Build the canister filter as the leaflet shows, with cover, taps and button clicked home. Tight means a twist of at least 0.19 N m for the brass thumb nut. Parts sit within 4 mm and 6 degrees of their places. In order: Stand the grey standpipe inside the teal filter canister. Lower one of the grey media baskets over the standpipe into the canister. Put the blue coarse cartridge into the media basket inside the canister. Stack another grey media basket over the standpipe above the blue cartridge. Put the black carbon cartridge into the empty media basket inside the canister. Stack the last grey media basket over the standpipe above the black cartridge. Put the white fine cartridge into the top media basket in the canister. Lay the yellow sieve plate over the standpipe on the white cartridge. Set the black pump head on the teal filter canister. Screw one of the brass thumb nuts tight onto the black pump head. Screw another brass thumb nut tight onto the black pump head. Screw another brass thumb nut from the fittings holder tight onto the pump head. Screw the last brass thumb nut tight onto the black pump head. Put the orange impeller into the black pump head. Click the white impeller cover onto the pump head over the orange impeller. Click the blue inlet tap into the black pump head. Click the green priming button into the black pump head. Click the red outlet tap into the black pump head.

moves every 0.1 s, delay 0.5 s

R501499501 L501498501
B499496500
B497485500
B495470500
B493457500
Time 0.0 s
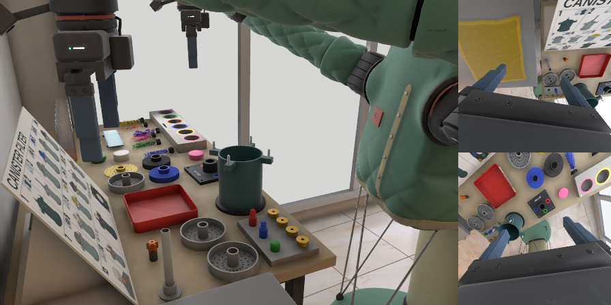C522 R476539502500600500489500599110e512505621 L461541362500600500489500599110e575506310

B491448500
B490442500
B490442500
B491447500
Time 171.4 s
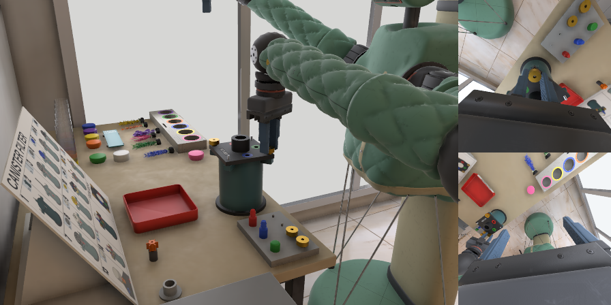C522 R484509545500600500497500600110e519491660 L522583459500600500432500426025e574541346

L501498502500506500500
L501498502500511500500
L501498502500514500500
L501498502500514500500
L501498502500509500500
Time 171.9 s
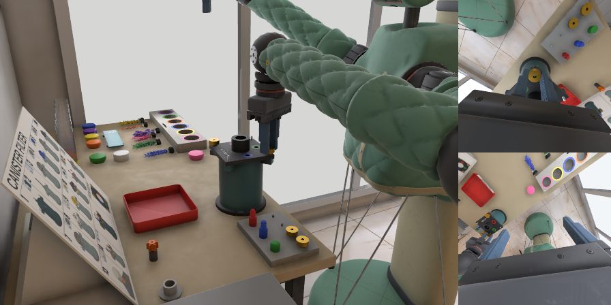C522 R484509545500600500497500600110e519491660 L522583459500600500437500422024e574541346

hold
hold
L501498502500501500510
hold
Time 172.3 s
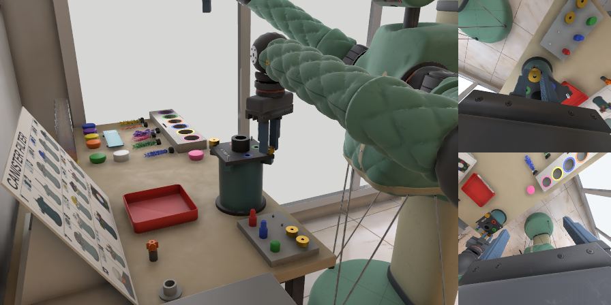C522 R484509545500600500497500600110e519491660 L522583459500600499427500432025e574542346

hold
hold
L501497500e499498501
L502487500500498500500e500492501
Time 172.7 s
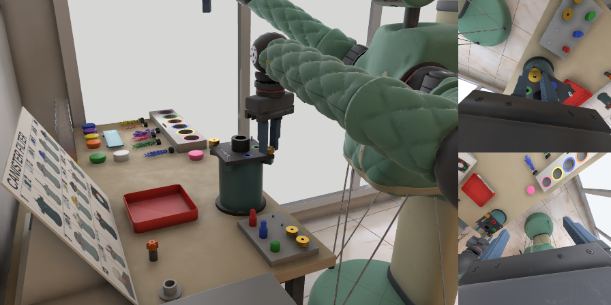C522 R484509545500600500497500600110e519491660 L522583459500600499424500435025e573542346

L502476499500494500507
L503475494500483501500
L505480487500471501500
L507491480500460500500
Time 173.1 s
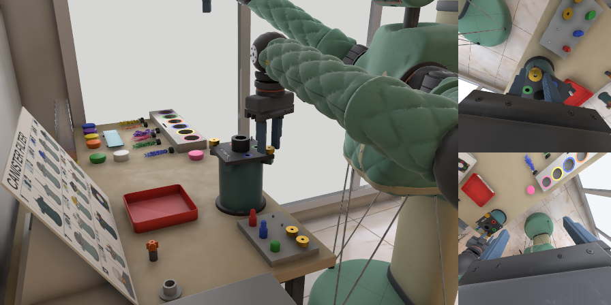C522 R484509545500600500497500600110e519491660 L522582459500600500423500436035e573542346

L507502478500455500500e525504490
L507509477500452500500e527506490
L507512479500453500500e525509491
L507514481500453500500e524508492
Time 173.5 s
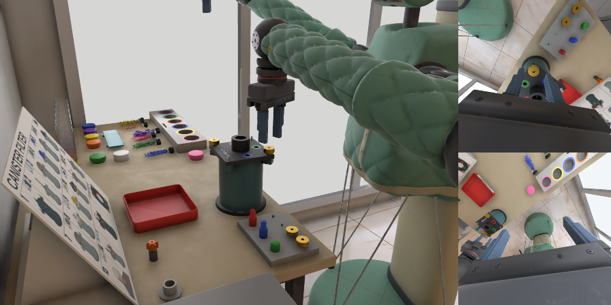C522 R484509545500600500497500600110e519491660 L522575458500600500431499428042e575538346

L507514481500452500500
L506514481500452500500
L506514481500451500500
L506515481499452500500
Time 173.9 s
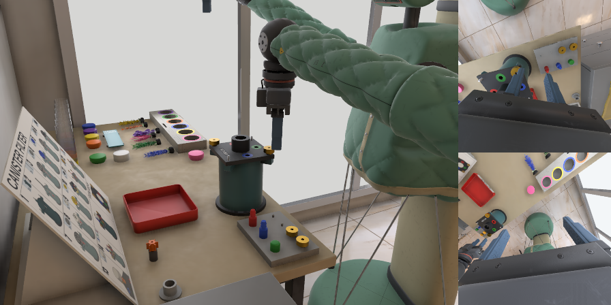C522 R484509545500600500497500600110e519491660 L525575449500600500488500401042e587539341

L507516481499451500500
L506516483500453500500e520507497
L506518484500452500500
L505519486500452501500
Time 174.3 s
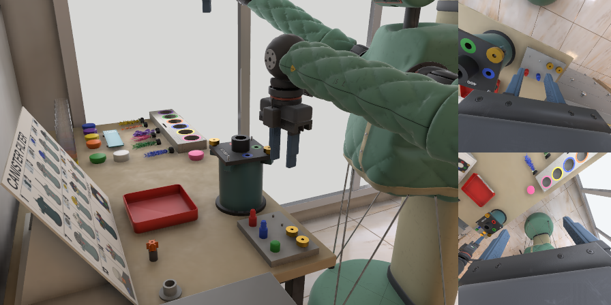C522 R484509545500600500497500600110e519491661 L528582440500600500555500417042e599544338

L505521488500452501500
L504525489500453500500
L503529491500458500500
L502528495500473500500
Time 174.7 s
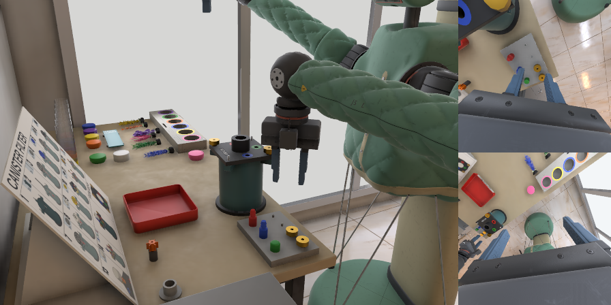C522 R484509545500600500497500600110e519491661 L530589432500600500596500472042e609548335

L502523499499489500500
L501513501
L501503501
hold
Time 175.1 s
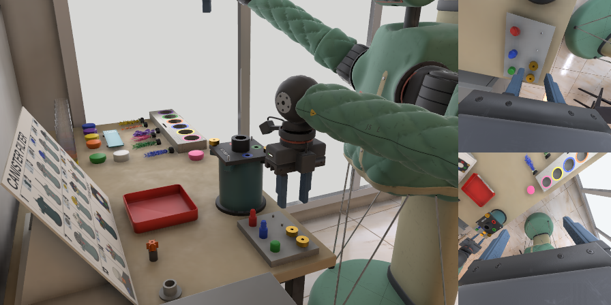C522 R484509545500600500497500600110e519491661 L532599426500600500592500540042e618552334

hold
L500504501
L500510500
L500512500
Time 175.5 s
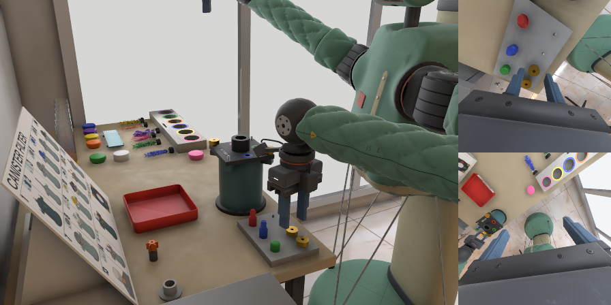C522 R484509545500600500497500600110e519491661 L532609424500600499578500562042e619554334

L500510500
L501506501
hold
hold
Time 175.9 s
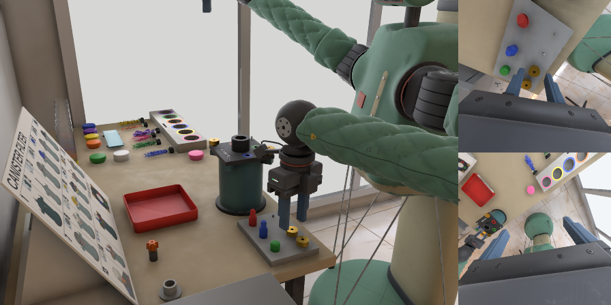C522 R484509545500600500497500600110e519491661 L532611424500600499579501562042e619555334

L500498501500500500473
hold
hold
hold
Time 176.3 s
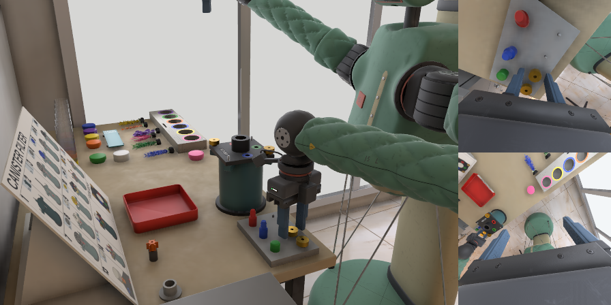C522 R484509545500600500497500600110e519491661 L532615424500600499579501562042e619556334

hold
hold
hold
hold
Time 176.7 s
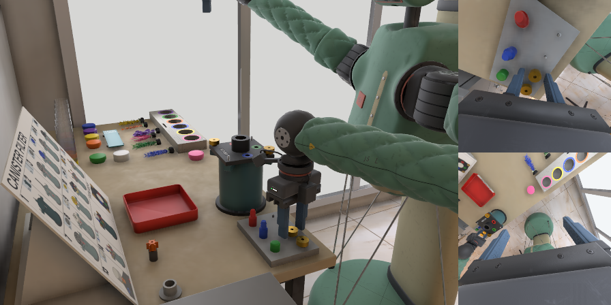C522 R484509545500600500497500600110e519491661 L532615424500600499579501562029e619556334

L500486502500498500500
L498473503500494500500
L492465507500480500500e484488502
L487463512500465500500
L483462515500455500500
L481466516500453500500
L481469517500452500500
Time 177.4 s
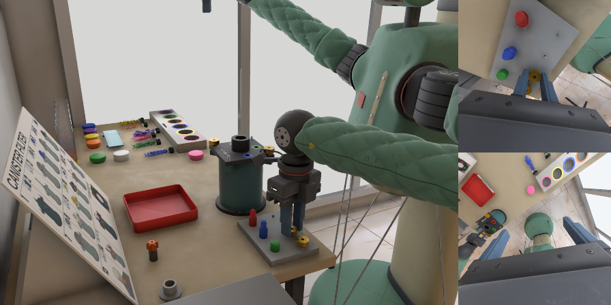C522 R484509545500600500497500600110e519491661 L532613424500600499578500563024e619555334

L480470517500452500500e464483508
L480470518500451500500e464483509
L480471518500452500500e466482510
L481472517500453500500e468483511
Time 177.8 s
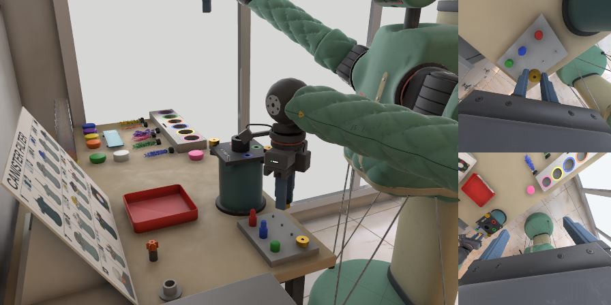C522 R484509545500600500497500600110e519491660 L527599428500600499544500590024e610550335

L480471517500453500500e470481511
L480471518500452501500
L480473517500454501500
L479477518500457500500
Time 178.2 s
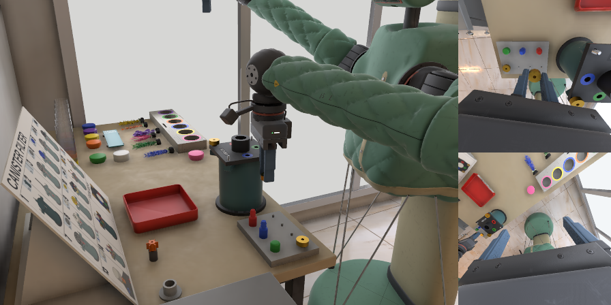C522 R484509545500600500497500600110e519491660 L518586435501600500474501597024e596543338

L479484518500460500500e471484515
L484501515500471500500e479491510
L490515510500482501500
L496523505500491501500
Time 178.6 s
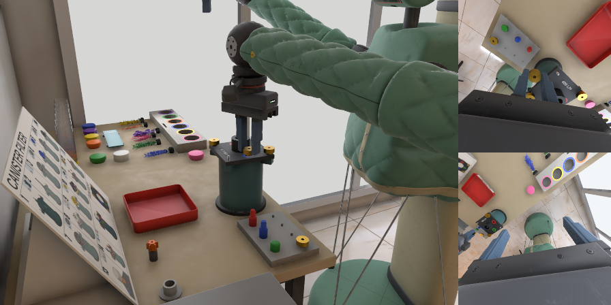C522 R484509545500600500497500600110e519491660 L509575442501600500418501557024e584535343

L499522502
L501513501
L501503501500500500500
hold
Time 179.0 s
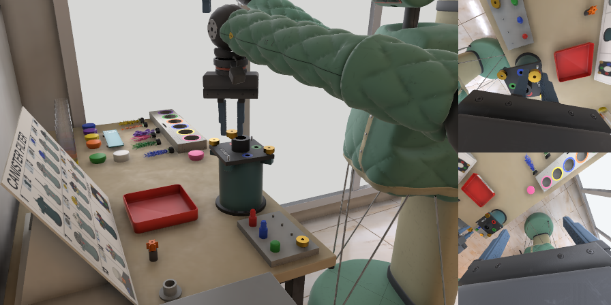C522 R484509545500600500497500600110e519491660 L500570449501600500400501506024e574529348

hold
hold
hold
hold
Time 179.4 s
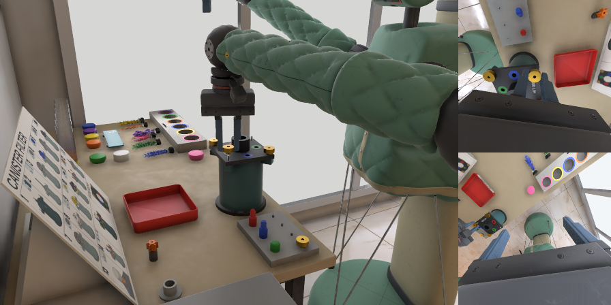C522 R484509545500600500497500600110e519491660 L499578450500600500400500498024e573532348

hold
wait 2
L501500501
L501502501
L501503501501500500500
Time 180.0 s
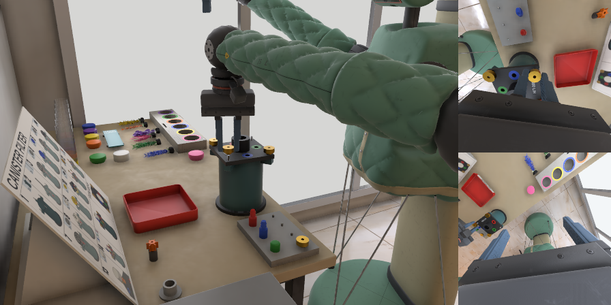C522 R484509545500600500497500600110e519491660 L499578450500600500400500498024e573532348

L501503501
L501504501
hold
L500500501
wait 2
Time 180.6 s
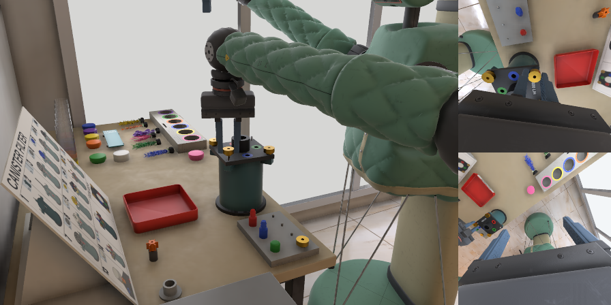C522 R484509545500600500497500600110e519491660 L499580450500600501400500498024e573533348

L501498501499507501507
L501499501498518501500
L501499501499534501500e495500503
L501499501499548500500
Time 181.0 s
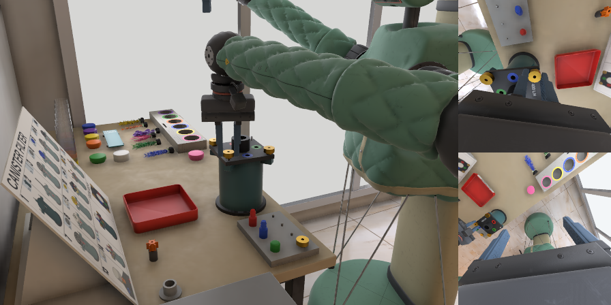C522 R484509545500600500497500600110e519491660 L499581450500600501400500498024e573533348

L501499501500555500500
L501499501500556500500e496507500
L501499501500556500500
L501499501500556500500
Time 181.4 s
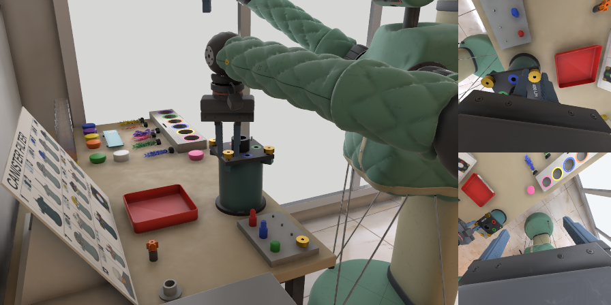C522 R484509545500600500497500600110e519491661 L499581450500600500400500509025e572534348

L501499501500556500500e495505502
L501499501500557500500
L501499501500557500500
L501499501500556500500e495507501
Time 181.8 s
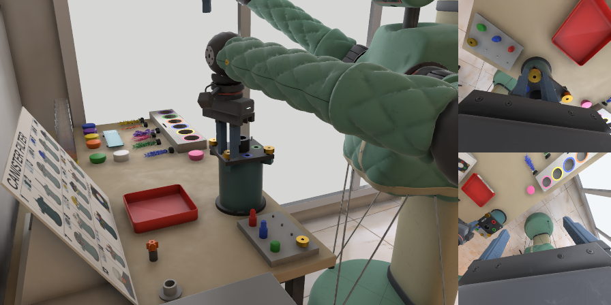C522 R484509545500600500497500600110e519491660 L499581450500600500435500576025e572535348

L501499501500556500500
L501499501500557500500e496504501
L501499500500558500500
L501499500499557500500
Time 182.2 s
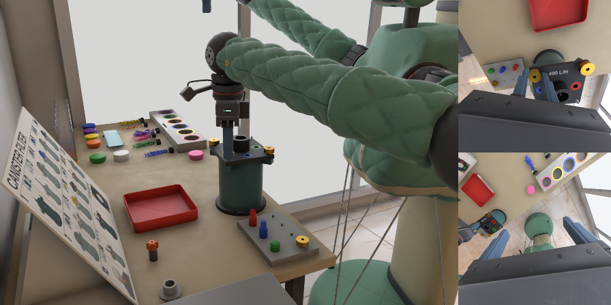C522 R484509545500600500497500600110e519491660 L499581450500600500512500599025e571537348

L501499500499556501500e496506501
L501499501500556500500
L501499501500556500500e496504501
L501499500500557500500
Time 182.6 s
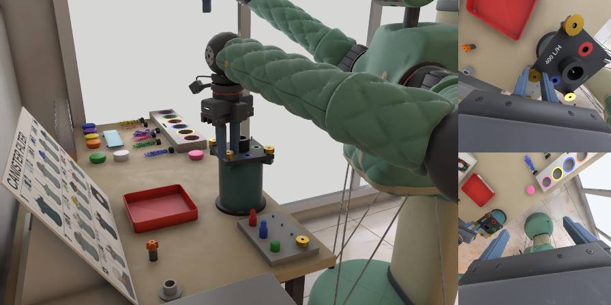C522 R484509545500600500497500600110e519491660 L499581450500600500581500559025e571539347

L501499500500557500500
L501499500499556501500e496505502
L501499501500556501500
L501499501500557500500
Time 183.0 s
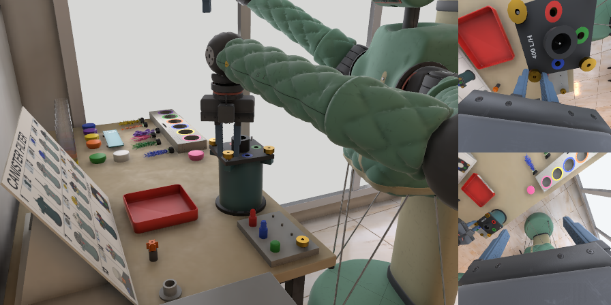C522 R484509545500600500497500600110e519491660 L499582450500600500598500480025e570541347

L501499501500557500500e495505502
L501499501500554500500
L501499501499542500500
L501499501500524500510
